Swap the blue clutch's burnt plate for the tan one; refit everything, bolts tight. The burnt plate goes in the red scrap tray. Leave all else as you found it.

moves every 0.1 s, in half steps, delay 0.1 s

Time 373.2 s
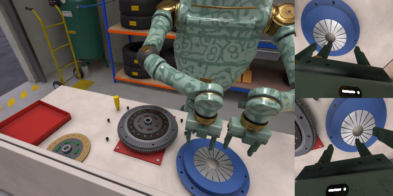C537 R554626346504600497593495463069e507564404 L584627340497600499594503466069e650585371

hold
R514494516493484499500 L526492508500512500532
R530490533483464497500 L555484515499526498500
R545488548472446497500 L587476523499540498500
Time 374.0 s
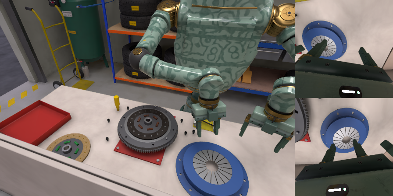C537 R566623358512596476599491515052e497569410 L606621345497600499575501434101e672583375

R534488537476460506500 L619468532501556497500e604462548
R518494520488478503500 L619468532501556497500e601456555
L614468530500554496500e594450559
L591472523500544496500e573452551
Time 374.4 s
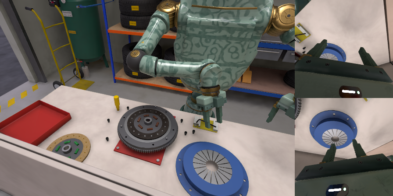C537 R573621367519591463589500545052e495572413 L632614352498600500542500409101e695576385

L565482517501532497500
L535490510502518499500
hold
hold
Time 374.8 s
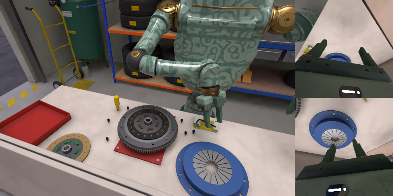C537 R573621367519591463589500546052e495572413 L646610356499600500518500402101e706568394

hold
L500498500 B500498500
B500490500
B500480500
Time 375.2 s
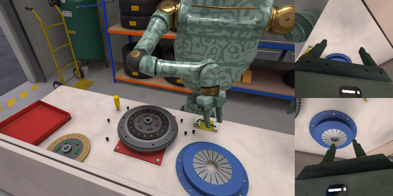C537 R573621367519591463589500546052e494572413 L646610356499600500518500402101e706567394

B500469500
B501460500
B501452500
B501446500
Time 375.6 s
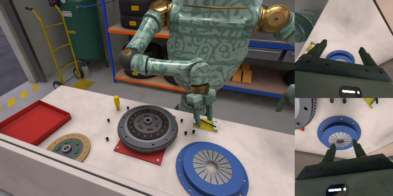C537 R562621371519591463589500545052e483572417 L635610360499600500518500402101e695567398

B501442500
B501440501
B501440501
B501442500
